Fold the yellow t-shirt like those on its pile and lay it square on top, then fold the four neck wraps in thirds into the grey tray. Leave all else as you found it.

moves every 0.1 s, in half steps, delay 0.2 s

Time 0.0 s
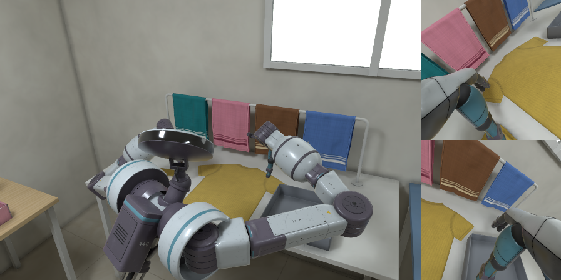C526 R570702571500600499577501564119t521486652i530630654m506630655e603675454 L462724637500600500423500437119t521513652i530370654m506370654e350733599

hold
B498499505
B493498517
B487496533
B481494547
B476492559
B473490567
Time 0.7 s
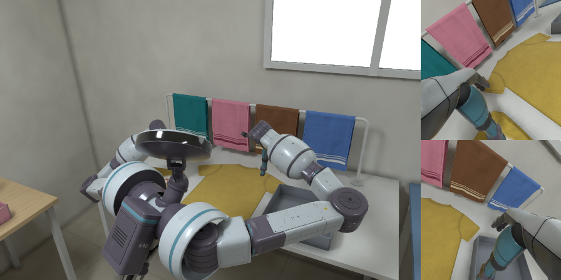C526 R560702577499600499573501569119t521486652i530630654m506630655e601675460 L448724635500600500427499432119t521513652i530370654m506370654e342733592

B473489570
B474490568
B476491562
B479493552
B484495540
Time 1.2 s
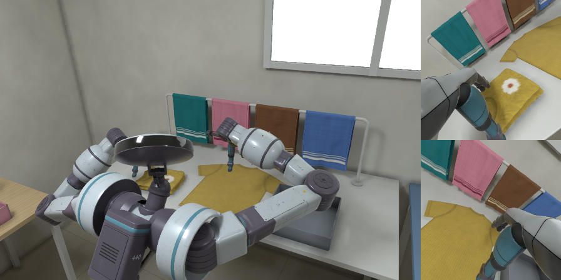C526 R520702590500600499553501585119t521486652i530630654m506630655e589675488 L397724620501600500446500416119t521513652i530370654m506370654e306734553

B491497524
hold
hold
hold
hold
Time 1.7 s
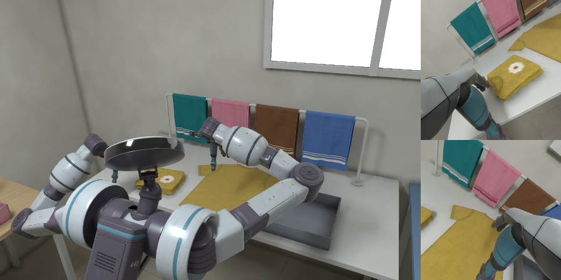C526 R503702593500600499545501590119t521486652i530630654m506630655e580675501 L377724610501600500455500411119t521514652i530370654m506370654e291734529

hold
hold
hold
hold
hold
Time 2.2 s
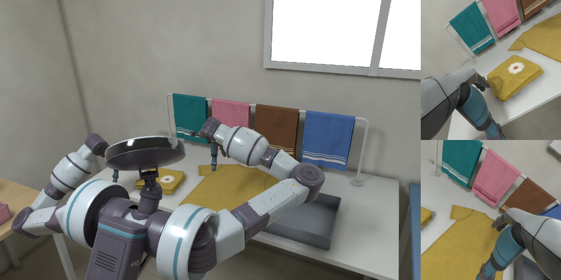C526 R503702593500600499545501589119t521486652i530630654m506630655e580675501 L378724610500600500455500411119t521514652i530370654m506370654e291733530

hold
R494502500t500502501i500498501m500498500 L508500504t500498501i500502501m500502500
R488506499t500505501i500494501m500494500 L517500509500498500500t500495501i500506501m500506500
R484510499t500508501i500492501m500491500 L527500516500496500500t500492501i500508501m500509500
R480512497t500510501i500491500m500490500 L535502520500494500500t500490501i500509500m500510500
R472514496t500511500i500491500m500489500 L545502525500494500500t500489500i500509500m500511500
